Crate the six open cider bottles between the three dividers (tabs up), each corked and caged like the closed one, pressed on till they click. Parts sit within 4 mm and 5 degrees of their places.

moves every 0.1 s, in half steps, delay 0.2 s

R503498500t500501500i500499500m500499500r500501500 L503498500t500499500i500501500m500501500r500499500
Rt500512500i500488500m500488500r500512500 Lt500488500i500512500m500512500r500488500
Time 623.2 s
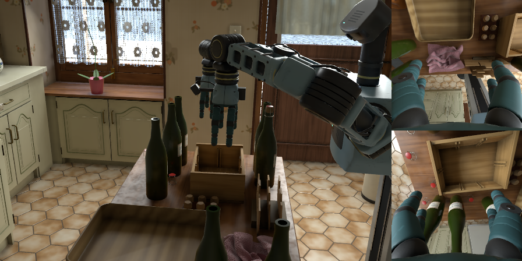C520 R517617619500600500482500402111t519434631i519566631m481566631r481434631e586573650 L523598508500600500518500598112t519566631i519434631m481434631r481566631e570557449

R503494500 L503494500
Rt500511499i500489499m500489499r500511499 Lt500489500i500511500m500511500r500489500
Rt500511499i500490499m500490499r500510499 Lt500489500i500511500m500511500r500489500
Rt500512500i500489500m500489500r500511500 Lt500489500i500511500m500511500r500489500
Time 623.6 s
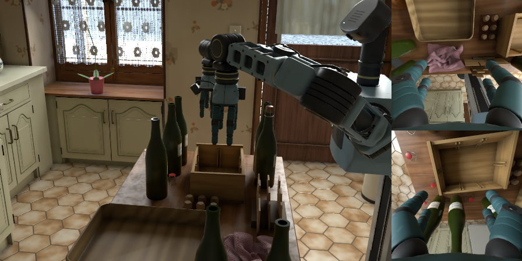C520 R517616619500600500482500402094t519445631i519555632m481555632r481445632e586573650 L523597508500600500518500598095t519555631i519444631m481444631r481556631e570557449

Rt500513500i500488500m500488500r500512500 Lt500489500i500511500m500511500r500489500
Rt500513500i500488500m500488500r500512500 Lt500489500i500511500m500511500r500489500
Rt500512500i500488500m500488500r500512500 Lt500489500i500511500m500511500r500489500
Rt500512500i500488500m500488500r500512500 Lt500489500i500511500m500511500r500489500
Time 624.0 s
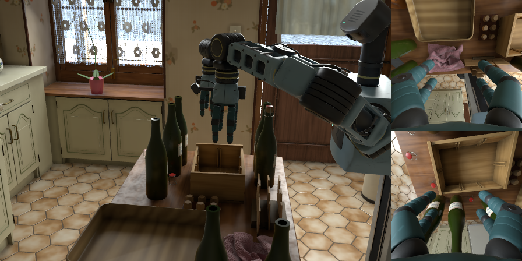C520 R517616619500600500482500402066t519460631i519543631m481543631r481457631e586573650 L523597508500600500518500598069t519542631i519456631m481456631r481544631e570557449

R503498500t500505500i500488500m500488500r500512500 Lt500488500i500511500m500511500r500488500
R504496501t500505500i500494500m500494500r500506500 L504498501t500495500i500511500m500511500r500489500
Rt500504500i500495500m500495500r500505500 Lt500495499i500506499m500506499r500494499
Rt500505499i500493498m500493498r500507498
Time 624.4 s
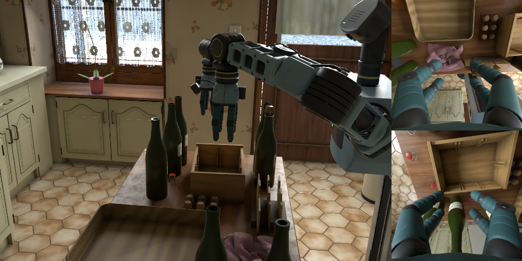C520 R517616619500600500482500402041t519472631i519529631m481529631r481471631e586573650 L523597508500600500518500598043t519528632i519469632m481469632r481531632e570557449

Rt500514496i500478493m500478493r500522493 L503498500t500492498i500509497m500509497r500491497
R503500500t500505499i500492498m500492498r500508498 Lt500499500i500502500m500502500r500498500
Rt500496502i500504502m500504502r500496502 Lt500494499i500510498m500510498r500490498
R503498500t500492502 L503498500t500503501i500498501m500498501r500502501
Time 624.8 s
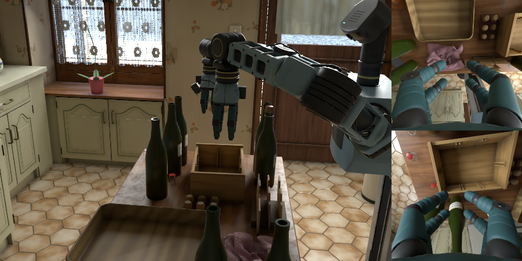C520 R518616619500600500482500402018t519482629i519516628m481516628r481484628e587573650 L523597508500600500518500598029t519522630i519477630m481477630r481523630e570557449

R503494500t500495501 L503494500
R503484500e498486499 L503484500e499486502
R503472500e498474499 L503472500e499472502
R503462500e498460499 L503462500e499460502
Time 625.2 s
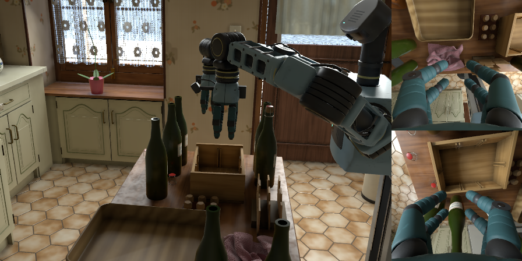C520 R518615619500600500482500402031t519476631i519523631m481523631r481477631e587573650 L523596508500600500518500598031t519524631i519477631m481477631r481523631e570557449

R503452500e498456499 L503452500e498454503
R503442500e498450496 L503442500e498450503
R503440500e498448496 L502440501e497448505
R502442501e498448496 L502442501e498448503
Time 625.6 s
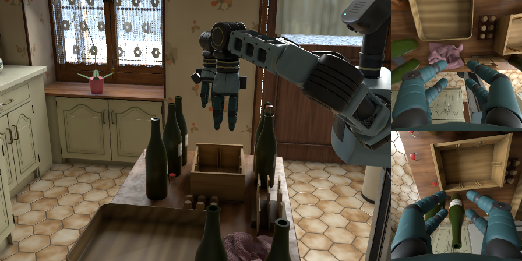C520 R518608619500600500482500402032t519476631i519524631m481524631r481476631e587567650 L523589508500600500518500598033t519524631i519476631m481476631r481524631e570550449

R502446501e497450498 L503446500e498448503
R503448500e498450499 L503448500e499448502
R503448500e498450499 L503448500e499448502
R503448500e498448499 L503448500e498448503
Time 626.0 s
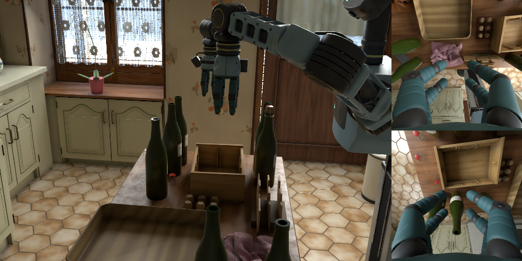C520 R518598619500600500482500402032t519476631i519524631m481524631r481476631e587557650 L523579508500600500518500598033t519524631i519476631m481476631r481524631e570541449

R503446500e497448498 L503446500e498448503
R503450500e498450499 L503450500e498450503
R503448500e497450498 L502448501e498450503
R502450501e498452499 L502450501e498450503
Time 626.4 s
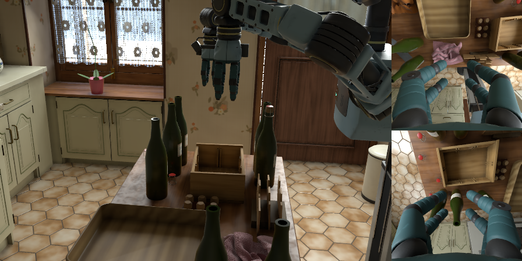C520 R518588619500600500482500402032t519476631i519524631m481524631r481476631e587548650 L523569508500600500518500598033t519524631i519476631m481476631r481524631e570532449

R502448501e497450498 L503448500e498450503
R503450500e497450498 L503448500e499450502
R503448500e497450498 L503448500e499450502
R503448500e498450499 L503448500e498450503
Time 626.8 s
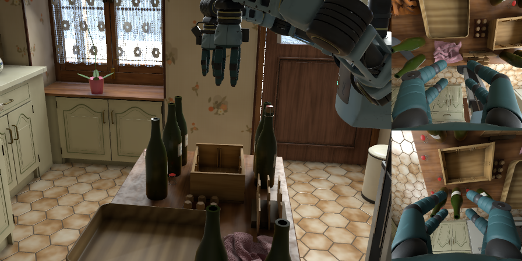C520 R518579619500600500482500402032t519476631i519524631m481524631r481476631e587539650 L523560508500600500518500598033t519524631i519476631m481476631r481524631e570522449

R503450500e498452499 L503450500e498450503
R503452500e498452499 L503452500e498452503
R503452500e498454499 L503452500e498452503
R503450500e498454499 L504452501e498452503
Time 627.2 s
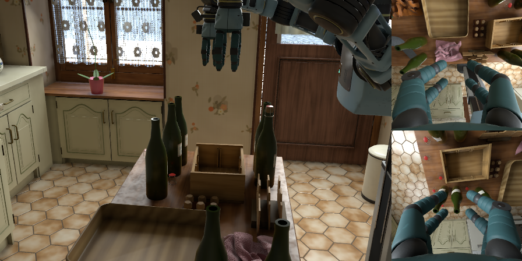C520 R518570619500600500482500402032t519476631i519524631m481524631r481476631e587530650 L523551508500600500518500598033t519524631i519476631m481476631r481524631e570513449

R503450500e498452499 L504452501e498452503
R503452500e498452499 L503452500e496452502
R503454500e498452499 L503454500e497452500
R503462500e497454500 L503460500e497452500
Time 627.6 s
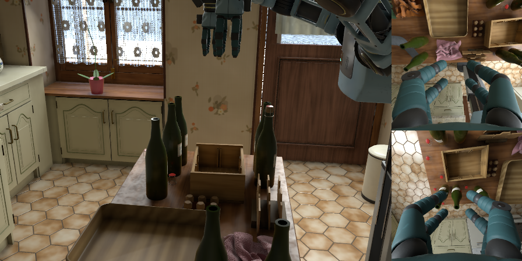C520 R518560619500600500482500402032t519476631i519524631m481524631r481476631e587519650 L523542508500600500518500598033t519524631i519476631m481476631r481524631e570502449

R503470500e498466499 L503470500e497464500
R503482500e498480499 L503482500e496478502
hold
hold
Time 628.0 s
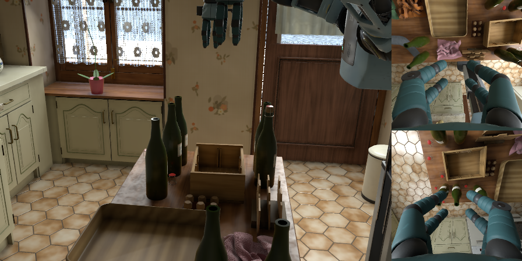C520 R518555619500600500482500402032t519476631i519524631m481524631r481476631e587513651 L523536508500600500518500598033t519524631i519476631m481476631r481524631e570496449

hold
B499501500
B496508500
B489520500
B484529500
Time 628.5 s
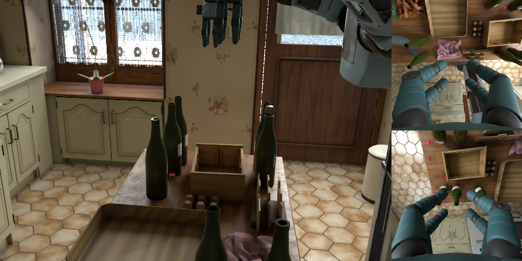C520 R518555619500600500482500402032t519476631i519524631m481524631r481476631e587512650 L523536508500600500518500598033t519524631i519476631m481476631r481524631e570495449

R507492483502500501500 B484529500
B490519500
R500500503
hold
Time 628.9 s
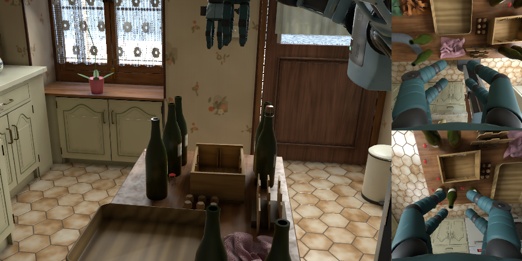C520 R522554607500600500482500402032t519475631i519524631m481524631r481476631e591512639 L527536496500600500518500598033t519524631i519476631m481476631r481524631e574496437

hold
hold
hold
hold
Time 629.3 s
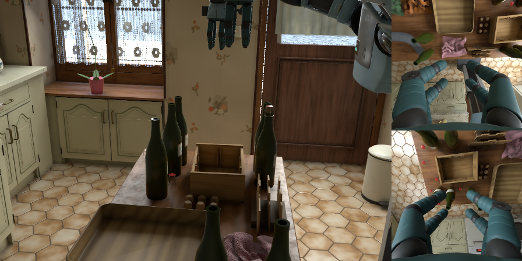C520 R521555607500600500482500402032t519475631i519524631m481524631r481476631e591512638 L527536496500600500518500598033t519524631i519476631m481476631r481524631e573495437

hold
hold
hold
hold
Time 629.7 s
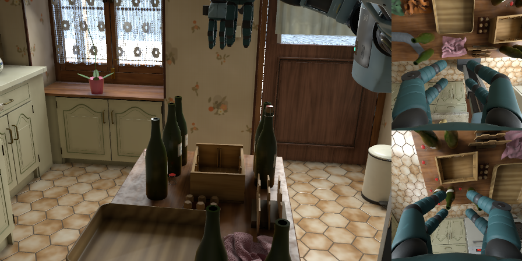C520 R522554605500600500482500402032t519475631i519524631m481524631r481476631e591512638 L528536494500600500518500598033t519524631i519476631m481476631r481524631e574495435

hold
hold
R512514479500508500500t500505500i500494500m500494500r500506500
R517536463500518500500
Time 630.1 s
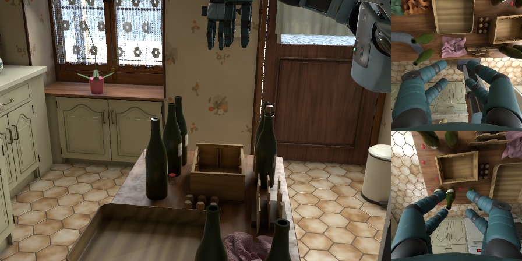C520 R522555607500600500482500402032t519475631i519524631m481524631r481476631e591512638 L527536496500600500518500598033t519524631i519476631m481476631r481524631e574495436

R522562445500528500500t500505500i500494500m500494500r500506500
R526578433500536500500t500505500i500495500m500495500r500505500
R530588423499542502500t500503499i500494498m500494498r500506498
R534592418499544502500t500512496i500481492m500481492r500519492e480524486
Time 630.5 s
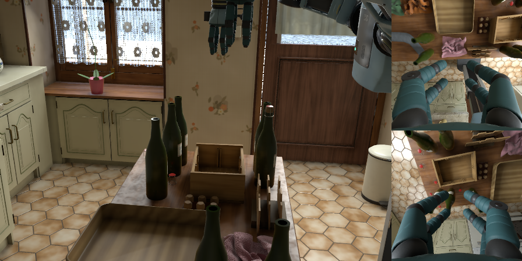C520 R524560601500600500473500404022t519480631i519519631m481519631r481481631e591514638 L528536495500600500518500598033t519524631i519476631m481476631r481524631e574495436

R536592415497544500500t500504499i500494498m500494498r500506498e477526481
R536592412498546499500t500509497i500487495m500487495r500513495e473524473
R536594412498546499500t500495503i500509504m500509504r500491504
R534594414499546502500
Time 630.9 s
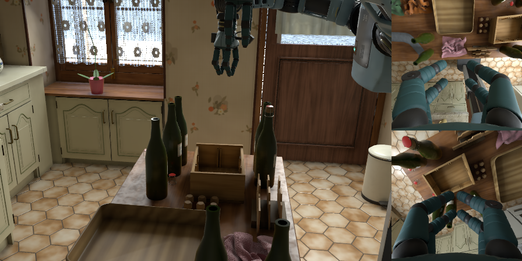C520 R529577587500600501449500414001t519489629i519506627m481507627r481493627e588518636 L527536495500600500518500598033t519524631i519476631m481476631r481524631e574495436

R533594416499544502500
R535596417497544500500t500498500m500504501r500496501
R535596417497544500500
R536594415499546502500e467542440
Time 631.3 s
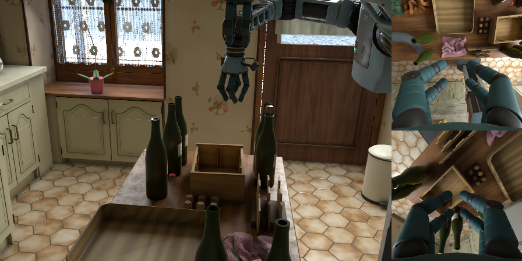C520 R536596569500600501424501435013t519485631i519514631m481515631r481485631e580526627 L527536495500600500518500598033t519524631i519476631m481476631r481524631e574495436

R534594414499546502500
R533594416499546502500
R533594416499546502500
R533594416499544502500
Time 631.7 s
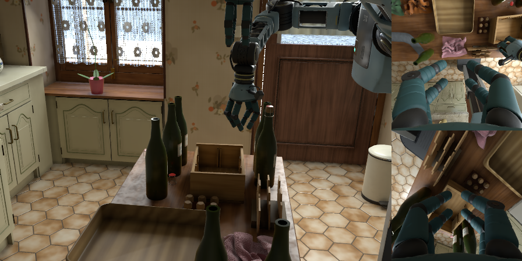C520 R542613554500600501409500459014t519485631i519515631m481515631r481485631e575534616 L527536495500600500518500598033t519524631i519476631m481476631r481524631e574496436

R533594416499544502500
R532594417499544502500e499562416
R533590420499544502500e506560416
R531584426499540502500e512558418
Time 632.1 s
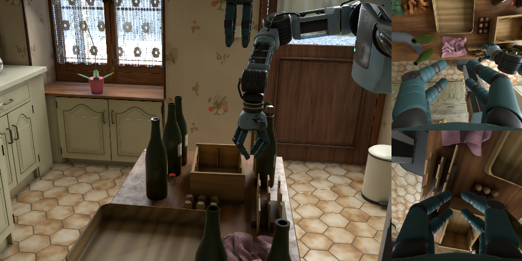C520 R547629540500600501402501482014t519485631i519515631m481515631r481485631e573543605 L527536495500600500518500598033t519524631i519476631m481476631r481524631e574496436

R526570440499534502500
R518550454498526503500
R510528475
hold
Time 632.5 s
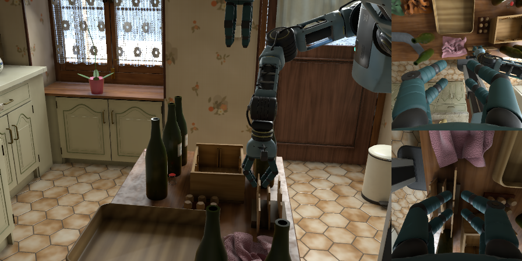C520 R552644527501600501400501507014t519485631i519515631m481515631r481485631e575553590 L527536494500600500518500598033t519524631i519476631m481476631r481524631e574495436

hold
hold
R502500501500500500500
hold
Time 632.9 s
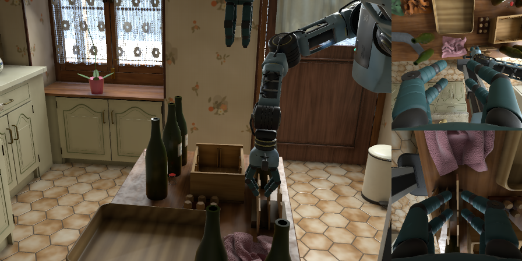C520 R553648523500600500401500513014t519485631i519515631m481515631r481485631e576556587 L527536495500600500518500598033t519524631i519476631m481476631r481524631e574495436

hold
R502514504
R501532506
R500550507
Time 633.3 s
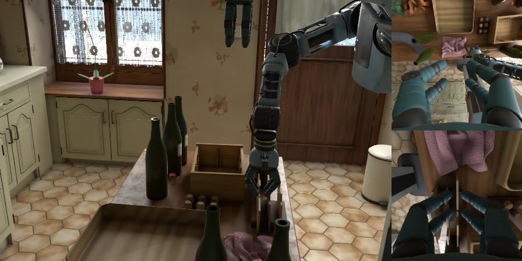C520 R553648523500600500401500514014t519485631i519515631m481515631r481485631e576557587 L527536495500600500518500598033t519524631i519476631m481476631r481524631e574495436

R499554504
R502548501
R503536502
R503526502
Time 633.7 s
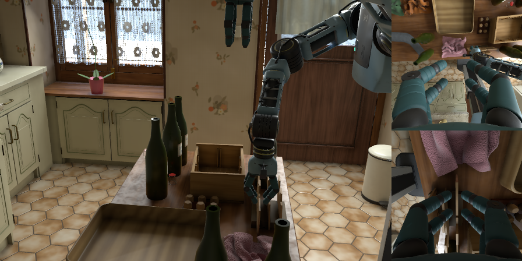C520 R552655524500600500401500514014t519485631i519515631m481515631r481485631e578561584 L527536495500600500518500598033t519524631i519476631m481476631r481524631e574495436

R503518502
R502510501
hold
hold
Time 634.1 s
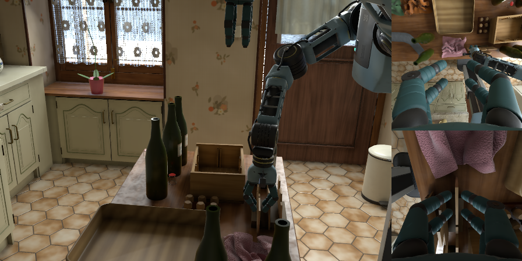C520 R553661524500600500401500513014t519485631i519515631m481515631r481485631e581565582 L527536495500600500518500598033t519524631i519476631m481476631r481524631e574495436

Rt500504500i500495500m500495500r500505500
hold
Rt500504500i500495500m500495500r500505500
Rt500504500i500495500m500495500r500505500
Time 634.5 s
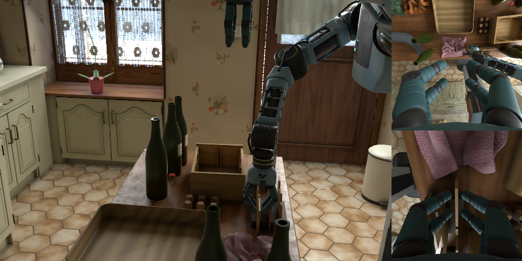C520 R552662524500600500401500513012t519485631i519514631m481515631r481485631e581565582 L527536495500600500518500598033t519524631i519476631m481476631r481524631e574495436

Rt500504500i500495500m500495500r500505500
Rt500504500i500495500m500495500r500503500
Rt500507497i500488494m500488494r500512494
Rt500521487i500467477m500468477r500533477
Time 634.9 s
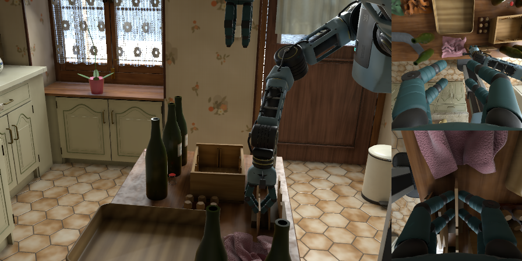C520 R552662524500600500401500513002t519490631i519509632m481509632r481491632e581565582 L527536495500600500518500598033t519524631i519476631m481476631r481524631e574495436

R503500502t500532475i500455456m500456456r500545456
Rt500534472i500454450m500454451r500547450
Rt500533473
Rt500532474r500546451
hold
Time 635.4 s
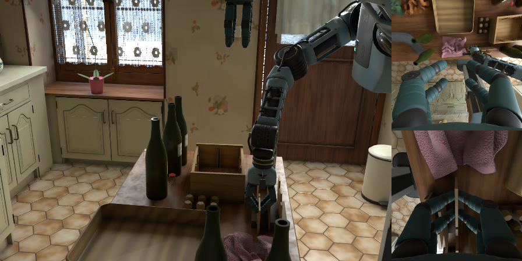C520 R552662524500600500401500513000t519493629i519506631m481506630r481493630e581565582 L527536495500600500518500598033t519524631i519476631m481476631r481524631e574495436

hold
R503476502
R503450502e479468519
R502418501e471450531
R502398501e470440535
R501388506e472436536
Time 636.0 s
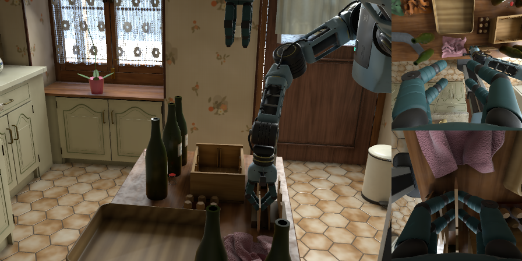C520 R552658524500600500401500514000t519493629i519506630m481506630r481493630e579563584 L527536495500600500518500598033t519524631i519476631m481476631r481524631e574495436

R497388510e476438537
R490400527e481444543
R481416548501498498500e487452550
R469438571e495460563
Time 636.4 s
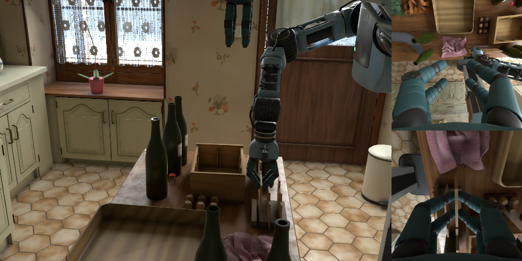C520 R552640524499600500401499514000t519493629i519506630m481506630r481493630e574551591 L527536495500600500518500598033t519524631i519476631m481476631r481524631e574495436

R459458591501498498500e504472574
R452478606500498500500e510482576
R449492613500496500500e513488571
R447500615e517490566
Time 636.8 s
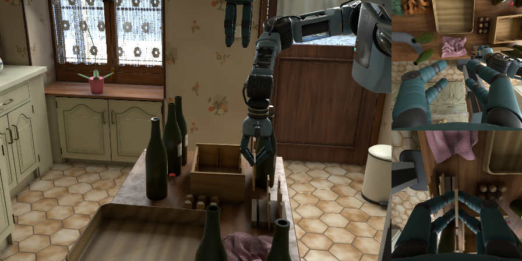C520 R547627535500600500401500513000t519493629i519506630m481506630r481493630e573544602 L527536495500600500518500598033t519524631i519476631m481476631r481524631e574495436

R449504616e519496560
R449504616503498500500e519496553
R449506613503496500500e521496547
R451510607e517502534
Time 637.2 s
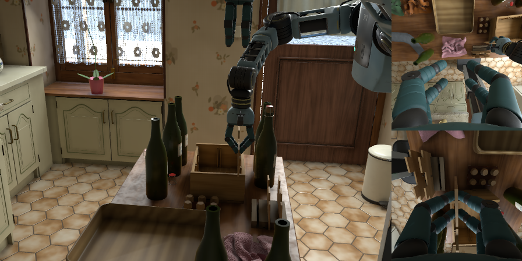C520 R536627558500600499401500511000t519493629i519506630m481506630r481493630e577541618 L527536495500600500518500598033t519524631i519476631m481476631r481524631e574495436

R459516596e514508525
R469526571502498501500t500532476m500455451e509514511
R483530544
R492522521
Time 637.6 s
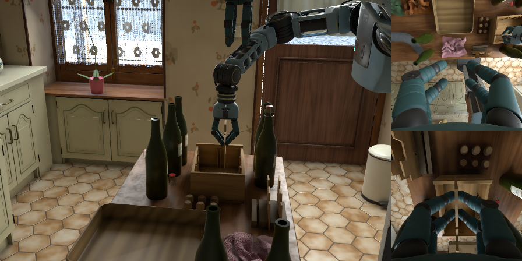C520 R527629577500600500400500509000t519493629i519506630m481506630r481493630e579542623 L527536495500600500518500598033t519524631i519476631m481476631r481524631e574495436

hold
hold
hold
hold
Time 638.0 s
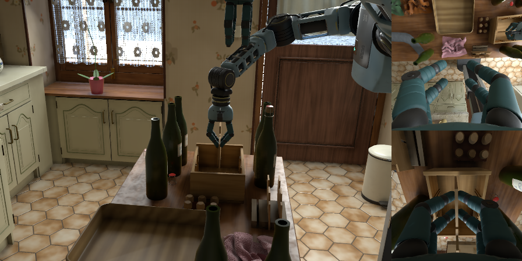C520 R525633581500600500400500508000t519493629i519506630m481506630r481493630e580544623 L527536495500600500518500598033t519524631i519476631m481476631r481524631e574495436

R503508502503500502500
R503518502507500505500
R503526502
R502524501
R503516500
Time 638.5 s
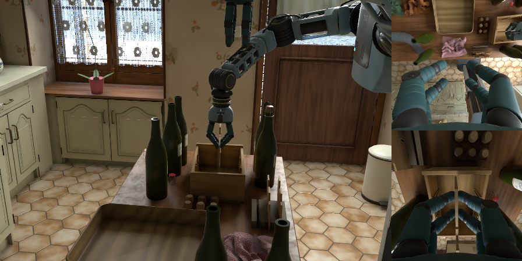C520 R525635581499600502400499508000t519493629i519506630m481506630r481493630e579545623 L527536495500600500518500598033t519524631i519476631m481476631r481524631e574495436

hold
hold
R503500502499500502500
hold
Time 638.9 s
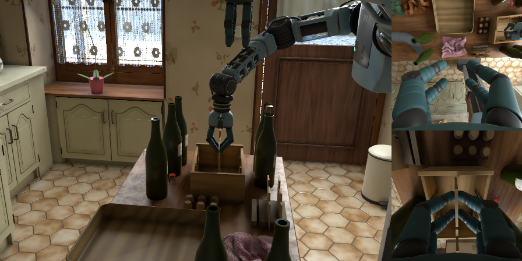C520 R525638581498600503400498508000t519493629i519506630m481506630r481493630e579546621 L527536495500600500518500598033t519524631i519476631m481476631r481524631e574495436

hold
R502486501496500502500
R501472498
R501474498
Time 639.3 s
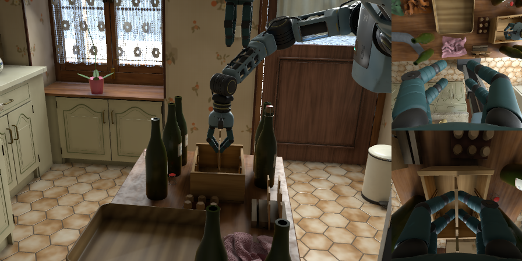C520 R525638581497600504400497508000t519493629i519506630m481506630r481493630e579546621 L527536495500600500518500598033t519524631i519476631m481476631r481524631e574495436

R503484500497500500500
hold
R503498500
hold
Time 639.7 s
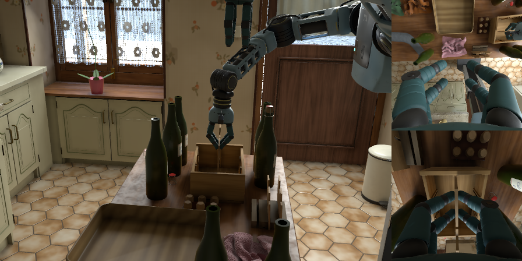C520 R525635581497600502400497508000t519493629i519506630m481506630r481493630e580545623 L527536495500600500518500598033t519524631i519476631m481476631r481524631e574495436

hold
R502506501501500498500
R502514501
R502518501
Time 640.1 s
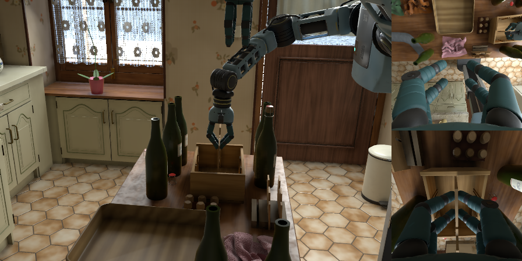C520 R525635581497600501400497508000t519493629i519506630m481506630r481493630e580545623 L527536495500600500518500598033t519524631i519476631m481476631r481524631e574495436

R502516501503500500500
hold
R503504500
hold
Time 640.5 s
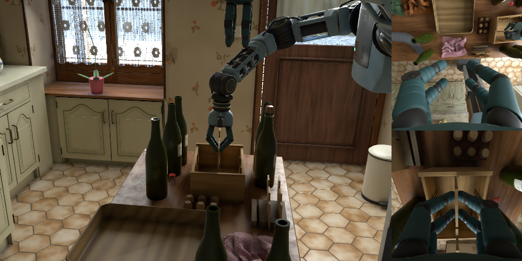C520 R525638580498600502400498508000t519493629i519506630m481506630r481493630e579547621 L527536495500600500518500598033t519524631i519476631m481476631r481524631e574495436

hold
hold
R502510501
R502520501t500531477i500455449m500455450r500546450
R503524502
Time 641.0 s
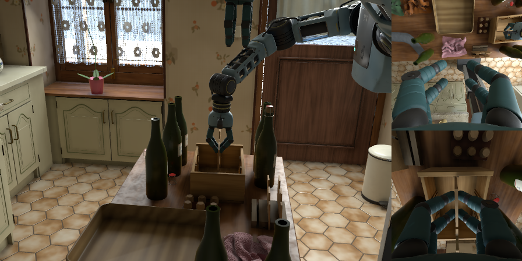C520 R525639580498600502400498508000t519493629i519506630m481506630r481493630e579547621 L527536495500600500518500598033t519524631i519476631m481476631r481524631e574495436

R503520500
R504514501
hold
hold
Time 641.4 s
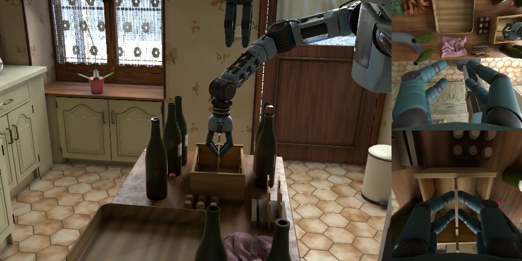C520 R525642580498600502400498508000t519493629i519506630m481506630r481493630e579549620 L527536495500600500518500598033t519524631i519476631m481476631r481524631e574495436

hold
hold
R502518501
R502542501e495522472
R503562500
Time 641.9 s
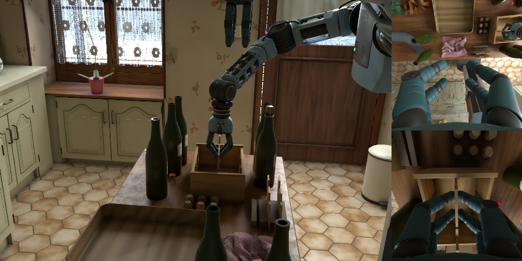C520 R525643581498600502400498508000t519493629i519506630m481506630r481493630e579550620 L527536495500600500518500598033t519524631i519476631m481476631r481524631e574495436

R503568500
R504564501
R504554501
R504540501502500501500
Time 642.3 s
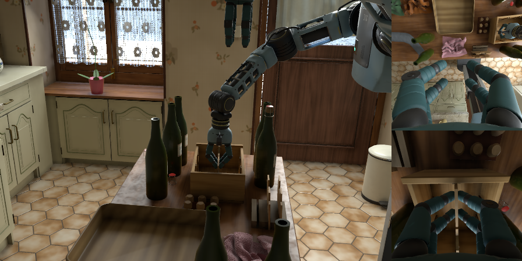C520 R525654580498600502400498508000t519493629i519506630m481506630r481493630e579555614 L527536495500600500518500598033t519524631i519476631m481476631r481524631e574495436

R504526501
R503514502
hold
hold
